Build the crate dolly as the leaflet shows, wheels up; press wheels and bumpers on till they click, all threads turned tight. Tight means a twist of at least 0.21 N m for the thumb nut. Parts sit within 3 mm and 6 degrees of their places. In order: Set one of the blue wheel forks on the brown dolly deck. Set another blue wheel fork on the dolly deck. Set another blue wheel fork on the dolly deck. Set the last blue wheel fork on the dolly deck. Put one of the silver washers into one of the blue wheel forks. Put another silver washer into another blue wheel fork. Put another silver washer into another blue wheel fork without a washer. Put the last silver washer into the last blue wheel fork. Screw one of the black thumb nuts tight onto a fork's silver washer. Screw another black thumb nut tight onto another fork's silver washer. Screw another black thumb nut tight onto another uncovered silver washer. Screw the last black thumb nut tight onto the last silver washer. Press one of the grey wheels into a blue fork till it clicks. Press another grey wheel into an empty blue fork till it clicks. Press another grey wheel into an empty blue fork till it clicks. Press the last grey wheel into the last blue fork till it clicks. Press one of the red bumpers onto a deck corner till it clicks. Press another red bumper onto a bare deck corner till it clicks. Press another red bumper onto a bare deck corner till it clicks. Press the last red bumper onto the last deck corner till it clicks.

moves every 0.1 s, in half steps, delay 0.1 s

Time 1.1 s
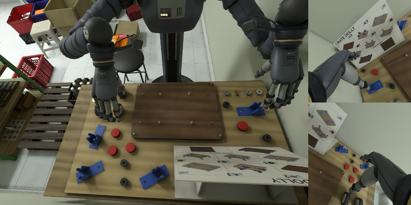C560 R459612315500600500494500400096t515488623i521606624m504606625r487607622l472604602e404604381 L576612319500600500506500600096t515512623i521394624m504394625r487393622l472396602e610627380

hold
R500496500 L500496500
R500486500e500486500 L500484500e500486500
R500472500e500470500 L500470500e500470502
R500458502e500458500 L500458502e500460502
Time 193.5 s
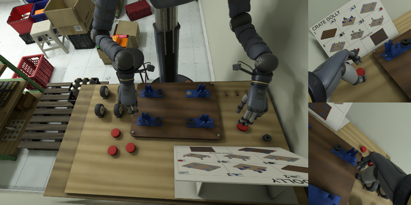C560 R462658335500600500492500400012t515533625i524561626m506560626r490540566l479539559e419624425 L575658317478595479509523597045t515483625i523424625m506424625r490460567l479461560e594628428

L525500479506464502500e507492486
L523500481506464502500e497494484
L521500481506464502500e493494480
L521500481508464502500e501490476
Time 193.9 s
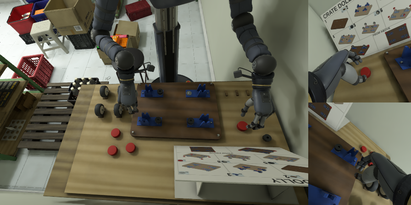C560 R462658335500600500492500400012t515533625i524561626m506560626r490540566l479539559e419624425 L581658312482596479482518597045t515483625i523424625m506424625r490460567l479461560e594627424

L523502479508464502500e507486472
L523500479506464504500e509482470
L523502481506464504500e511478468
L523502481508464502500e510476464
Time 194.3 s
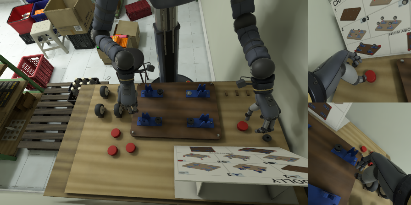C560 R462658335500600500492500400012t515533625i524561626m506560626r490540566l479539559e419624425 L587659307487597480453512587045t515483625i523424625m506424625r490460567l479461560e596623418

L523502479508464502500e502476460
L523500479506464502500e486480461
L521502479506464502500e474482461
L521504479506464502500
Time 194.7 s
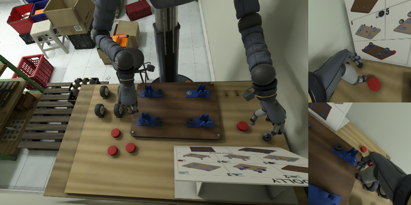C560 R462658335500600500492500400012t515533625i524561626m506560626r490540566l479539559e419624425 L592659303490598482430506571045t515483625i523424625m506424625r490460567l479461560e594618409

L523502479506464502500
L523504479508464502500
L523508479508466504500
L521512481506468502500
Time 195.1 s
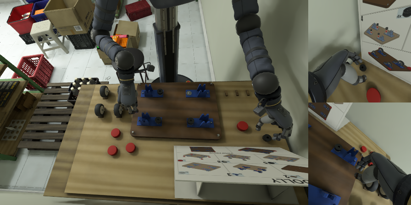C560 R462658335500600500492500400012t515533625i524561626m506560626r490540566l479539559e419624425 L597661298493599485413501550045t515483625i523424625m506424625r490460567l479461560e588612399

L514508489504478500500
hold
hold
hold
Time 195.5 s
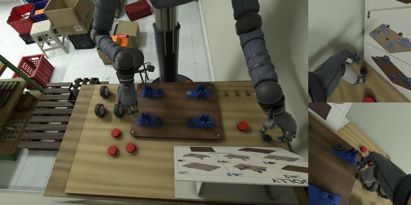C560 R462658335500600500492500400012t515533625i524561626m506560626r490540566l479539559e419624425 L599662297494599486409500541045t515483625i523424625m506424625r490460567l479461560e585608395

R500500500
hold
R498500500
R498498502 L500498502
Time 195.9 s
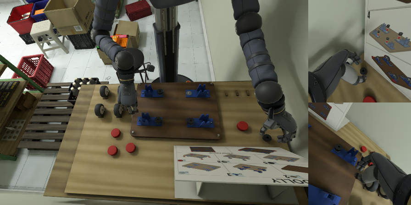C560 R462658335500600500492500400012t515533625i524561626m506560626r490540566l479539559e419624425 L599662297494599486409500541045t515483625i523424625m506424625r490460567l479461560e585608395

R500498504 L500498504
hold
hold
hold
L500514500
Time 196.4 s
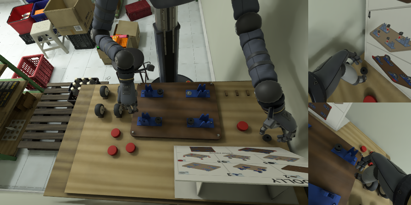C560 R462658336500600500492500400012t515533625i524561626m506560626r490540566l479539559e419624426 L599661297494599486409500541045t515483625i523424625m506424625r490460567l479461560e585609395

L500526500
L500530500
L500526500
L500518500
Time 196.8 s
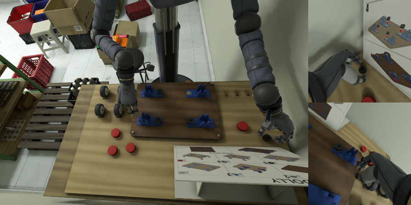C560 R462658336500600500492500400012t515533625i524561626m506560626r490540566l479539559e419624426 L599667297494599486409500541045t515483625i523424625m506424625r490460567l479461560e584608395

L500510500
hold
hold
hold
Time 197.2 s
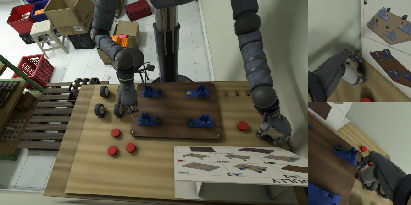C560 R462658336500600500492500400012t515533625i524561626m506560626r490540566l479539559e419624426 L599669297494599486409500541045t515483625i523424625m506424625r490460567l479461560e584608394

Lt500495500i500505500m500505500
hold
Lt500495500i500505500m500505500
Lt500495500i500505500m500505500
Lt500495500i500505500m500505500
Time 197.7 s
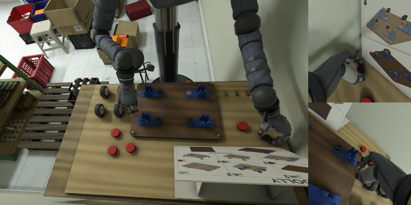C560 R462658336500600500492500400012t515533625i524561626m506560626r490540566l479539559e419624426 L599669297494599486409500541031t515476625i523431625m506431625r490460567l479461560e584608394

Lt500495500i500505500m500505500
Lt500495500i500505500m500505500
Lt500498500i500505500m500505500
Lt500496499i500501500m500501500r500500499
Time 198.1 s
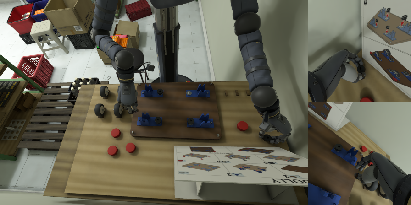C560 R462658336500600500492500400012t515533625i524561626m506560626r490540566l479539559e419624426 L599669297494599486409500541024t515475625i524436626m506435626r490460567l479461560e584608394

Lt501490498i500502499m500502499r500500498l500500498
Lt501484495i499504498m500504497r500500497
Lt501484496i499507498m500506497r500500497l501500497
Li499509498m500508497r500500497
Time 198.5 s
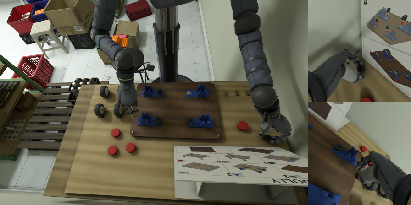C560 R462658336500600500492500400012t515533625i524561626m506560626r490540566l479539559e419624426 L599669297494599486409500541022t515471624i524434625m506434625r490460564l479461558e584608394

Lr500500497l501499497
Lr500500497
Lr500500497l500500498
Li498507498r500500497l500500498
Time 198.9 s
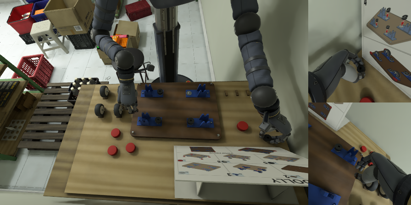C560 R462658336500600500492500400012t515533625i524561626m506560626r490540566l479539559e419624426 L599669297494599486409500541022t515472625i524435625m506435625r490460560l479460554e584608394

L500482500
L500448500r500499498l500499498
L500444500
L500472502
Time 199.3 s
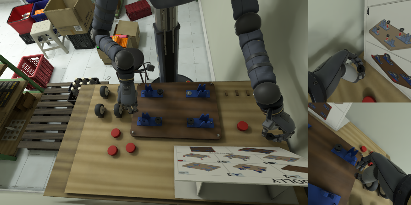C560 R462658336500600500492500400012t515533625i524561626m506560626r490540566l479539559e419624426 L599661297494599486409500541022t515472625i523435625m506435625r491459558l479459552e585609395

Lr499499499l500499499
hold
L500500498
Lr500498499l500500499
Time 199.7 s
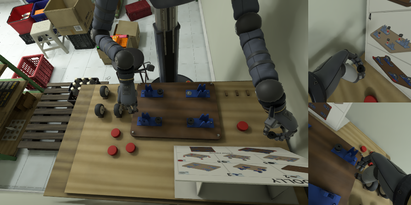C560 R462658335500600500492500400012t515533625i524561626m506560626r490540566l479539559e419624426 L599660297494599486409500541022t515472625i523435625m506435625r490459557l478458551e585609395

L494496502500502500500
L484494505500508500500
L474492505500512500500
L462488510500516500500e507514514
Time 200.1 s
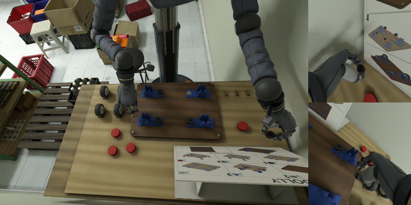C560 R462658336500600500492500400012t515533625i524561626m506560626r490540566l479539559e419624426 L595658298493599487412500547022t515472625i523435625m506435625r490457556l478458551e585610397

L449486516502522498500e509518520
L437484521502528498500
L425480529502532500500
L416478540502536500500
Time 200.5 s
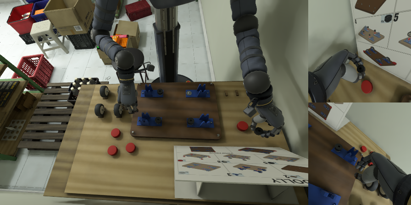C560 R462658335500600500492500400012t515533625i524561626m506560626r490540566l479539559e419624426 L580655303492599490425501566022t515472625i523435625m506435625r490457556l478458551e586615402

L408478550502540500500e506528538
L403478560502542500500e508528540
R500500500 L399476570502544500500e504528542
L399474580502546502500
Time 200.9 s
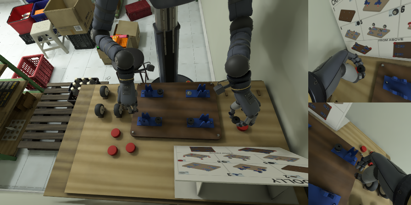C560 R462658335500600500492500400012t515533625i524561626m506560626r490540566l479539559e419624426 L558649318490599493450500586022t515472625i523435625m506435625r490457556l478458551e587622411

L402472588502546502500
L408472594502544502500
L418472596502542502500
L430472591500540502500
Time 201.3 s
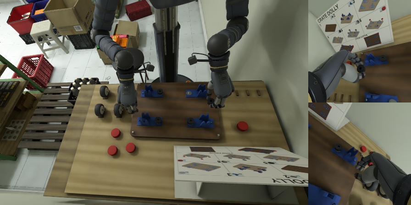C560 R462658335500600500492500400012t515533625i524561626m506560626r490540566l479539559e419624426 L538643339487599498481500598022t515472625i523435625m506435625r490457556l478458551e587627420

L442474585500536504500e499516534
L453478574500530504500e497512530
L465482560500524502500e499508522
L474484543500518502500e499504514
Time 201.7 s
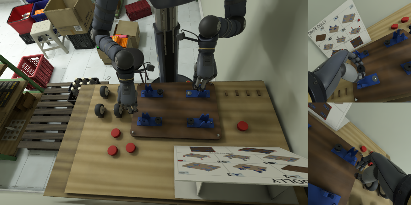C560 R462658335500600500492500400012t515533625i524561626m506560626r490540566l479539559e419624426 L529639352486599500500500600022t515472625i523435625m506435625r490457556l478458551e587629427

L483490527502512502500e498504508
L495496512
hold
L500500498500500500500
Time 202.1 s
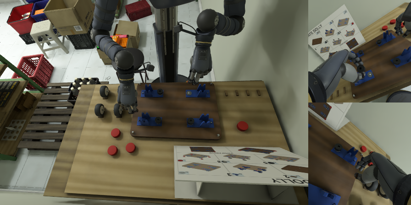C560 R462658335500600500492500400012t515533625i524561626m506560626r490540566l479539559e419624426 L527637356485599501506500600022t515472625i523435625m506435625r490457556l478458551e587630428

L500500498
L500500500
L500526500e524496503
L502564500e539496514
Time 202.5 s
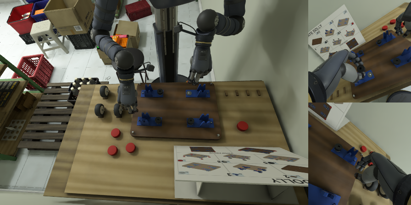C560 R462658335500600500492500400012t515533625i524561626m506560626r490540566l479539559e419624426 L527642356485599501506500600022t515472625i523435625m506435625r490457556l478458551e589630428

L502586500e522506535
L502590502e500514546
L500562502498500500500
L498524502
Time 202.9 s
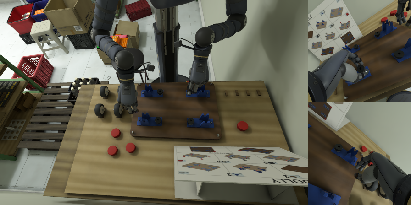C560 R462658336500600500492500400012t515533625i524561626m506560626r490540566l479539559e419624426 L527657356485599501506500600022t515472625i523435625m506435625r490457556l478458551e591631435

L500504500
hold
hold
hold
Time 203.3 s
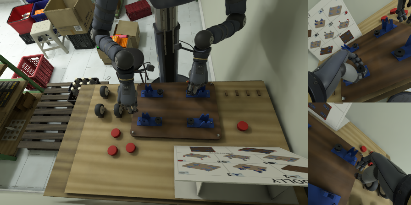C560 R462658335500600500492500400012t515533625i524561626m506560626r490540566l479539559e419624426 L527657356485599500506500600022t515472625i523435625m506435625r490457556l478458551e591631436

hold
L500498500
L500498500
L500498500
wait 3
L500502500
L500504502t502485496i499508497m500506498
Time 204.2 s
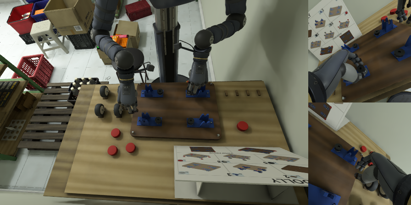C560 R462658335500600500492500400012t515533625i524561626m506560626r490540566l479539559e419624426 L527657356485599500506500600022t515472625i523435625m506435625r490457556l478458551e591631436

L500508502
L500510500
L500512500
L500512500
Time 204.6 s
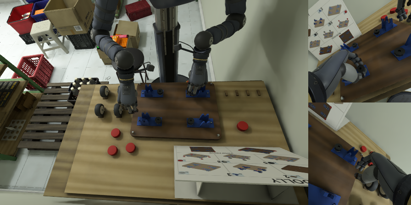C560 R462658335500600500492500400012t515533625i524561626m506560626r490540566l479539559e419624426 L527659356485599500506500600022t515472625i524435625m506435625r490457556l478458551e591631437

L500512500
L500510500
hold
hold
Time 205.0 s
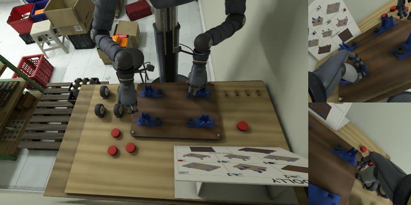C560 R462658335500600500492500400012t515533625i524561626m506560626r490540566l479539559e419624426 L527661356485599500506500600022t515472625i524435625m506435625r490457556l478458551e591632437

R500524500 L500500500500500498500t502487496i499507498
R500548500 L498500498500500496500t501494498i500503499m500503499
R500542502 L498500496500500492500t500501500i500499500m500499500
R500526502 L498500494500500490500t500501500i500498500m500498500
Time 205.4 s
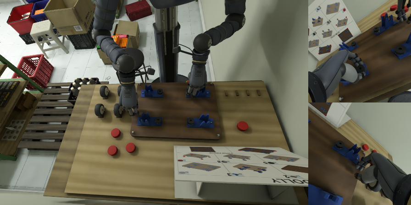C560 R462665336500600500492500400012t515533625i524561626m506560626r490540566l479539559e420625427 L527661356488599500506500600024t515474624i524435625m506435625r490457556l478458551e590632436

R500518500 L498500490499500486500t500502500i500496500m500496500
R498522500 L497500486499500482500t500502500i500496500m500496500
R498524500 L497500480499500486500t500508499i500490500m500491500r500501502l500501501
L499502478t499508499m500492500r500502506l501502506
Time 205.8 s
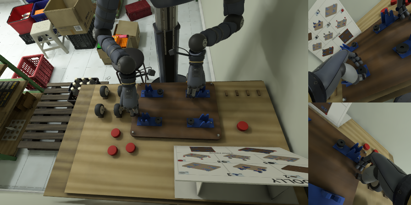C560 R462665336500600499492499400012t515534624i524561626m506560625r490540566l479539559e421625428 L527661354499600500506500600037t516481625i524429625m506429625r490457556l478459551e587631432

L511502478500500498500t499506499m500494500r500501505l500501504
L521502475r500501503l500501503
L519502467t499498500r500502503l501502503
L506502462t499495500r500502504l501501503
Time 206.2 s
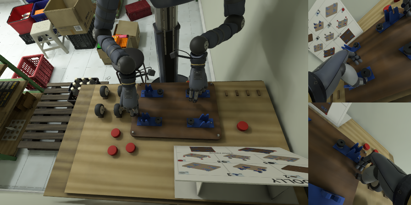C560 R462665336500600499492500400012t515534624i524561626m506560625r490540566l479539559e421625428 L530661350500600500506500600054t515492624i524423625m506423625r490460562l478461556e588630429

L488502464t500492500r500501503l501501502
Ri500499500m500501500 L473500471t502490500r500500502l500500501
L463500486t505489500r500499501l500500501
R496524500 L458502502t509491500r500499501
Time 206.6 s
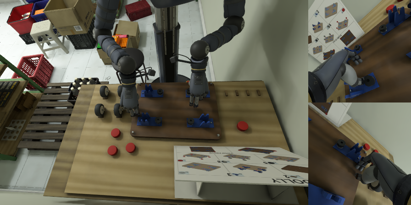C560 R463665335500600500492500400012t514533624i524560625m506561625r490540566l479539559e420625427 L527661344500600499506501600041t509479623i524423625m506423625r490460565l479462559e584629425

Rt503500500 L463504520t510497501l500499501
Ri500501500 L477504533t509503501e497506514
L497504534t506508502
Rm500499500 L517506529t502510502
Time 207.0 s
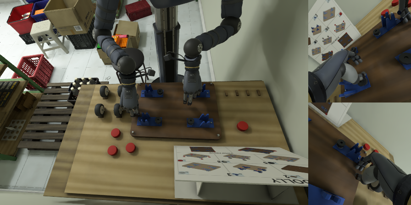C560 R462665335501600500492500400013t514533624i524560625m506561625r490540566l479539559e420625427 L523661350500600499506501600037t522475623i524423625m506423625r490460566l478461559e583630427

L529508517t498512502
Rt503501501 L534506503t494511501
L533506485t491508500
Ri499501500 L525504469t490502500
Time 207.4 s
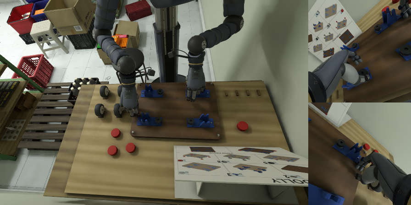C560 R462665336501600500492500400011t515534624i524561625m506560625r490540566l479539559e420625428 L529661351500600499506501600055t520493625i524423625m506423625r490460566l478461559e588630430

L508504462t490496499
Rm500501500 L490502460t493490499
Ri501500500 L475500469t497488500
L463500484t502488500
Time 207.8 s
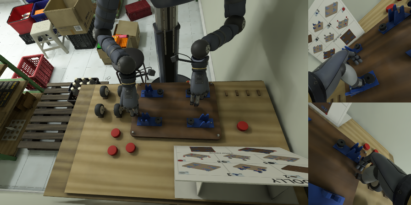C560 R463665336500600500492500400012t514534624i523561625m506561625r490540566l479539559e420625427 L528661344500600499506500600049t505487623i524423625m506423625r490460566l478461559e585629426

L462502504t507490500
L465504520t511495501
Rt504500500 L477504531t511501501
L494506536t510508502
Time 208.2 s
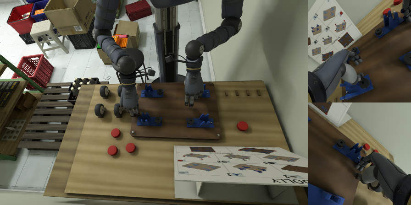C560 R462665335501600500492500400013t515533624i524561625m506561625r490540566l479539559e420625427 L523661348500600499506501600032t517470622i524423625m506423625r490460566l478461559e582630426

L515508531t505512502
L531508519t500515502e531500517
Ri500499500 L536508500t495515502
Ri499499500 L535506484t491511501
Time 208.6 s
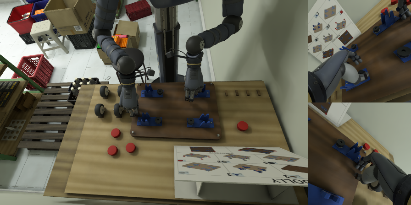C560 R462665336501600500492500400013t516533624i524561625m506561625r490540566l479539559e420625427 L527661352500600499506501600049t525487625i524423625m506423625r490460566l478461559e587631430

Rm500499500 L525504469t490504500
Rt502501501 L510504462t490497499
L490502462t492491500
L475500471t497488500
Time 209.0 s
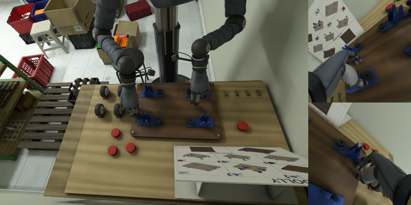C560 R462665336500600500492500400011t515534625i523560625m506560625r490540566l479539559e420625428 L529662345500600500506500600056t507494624i524423625m506423625r490460566l478461559e587629427

L463500486t502487500
L460502502t508488500
L465502518t512492501
Rt504500500 L471504531t515499502
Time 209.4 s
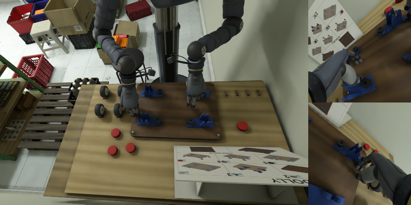C560 R463665335500600500492500400012t514533625i523560625m506560625r490540566l479539559e420625427 L524661346500600499506501600034t510472622i524423625m506423625r490460566l478461559e583630425

L490504536t512507502
L513506533t508512502
L531506519t502515502
L538508502t496514501
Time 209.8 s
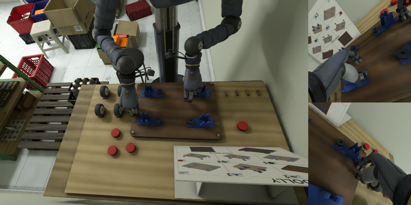C560 R462665336501600500492500400011t516533624i523560625m506560625r490540566l479539559e420625427 L525661352500600499506501600041t526479624i524423625m506423625r490460566l478461559e585631430

Ri501500500 L533506483t493511501
L525504469t492504500e515492481
Rt501500500 L508504462t490497500
L492504460t490490500
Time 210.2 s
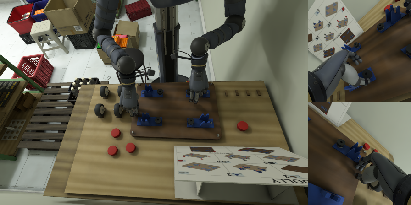C560 R462665336500600500492500400011t515534624i524560625m506560625r490540566l479539559e420625428 L530662347500600500506500600061t514499624i524423625m506423625r490460566l478461559e588630428

Ri500501500 L477502469t494485500
Rm500501500 L463502484t501483500
Rt502500501 L460502502t507485500
Rt503500501 L461502518t511491500
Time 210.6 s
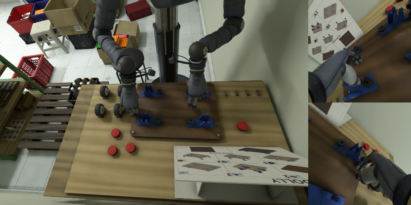C560 R463665335500600500492500400012t514533624i524560625m506560625r490540566l479539559e420625427 L525662345500600499506501600037t507475622i524423625m506423625r490460566l478461559e584629425

L477504531t512499501
L496506536t510506502
L515508529t506511502
L527506521t501515502
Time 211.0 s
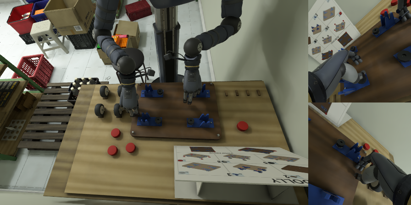C560 R462665336501600500492500400012t516533624i524561625m506561625r490540566l479539559e420625427 L524661351500600499506501600034t525472623i524423625m506423625r490460566l478461559e584631429

L524506511t495516502
Lt491515502
Lt490509501
Lt490503500
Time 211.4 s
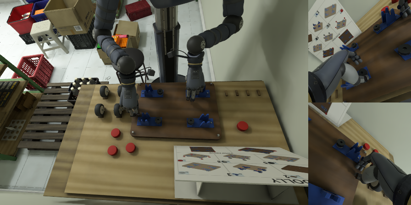C560 R462665336500600500492500400012t515534624i524561625m506561625r490540566l479539559e420625427 L527662353500600499506501600052t517490625i524423625m506423625r490460566l478461559e586631431

Lt496497499
Lt499495499
L496504494t501495499
L496506492t501496500
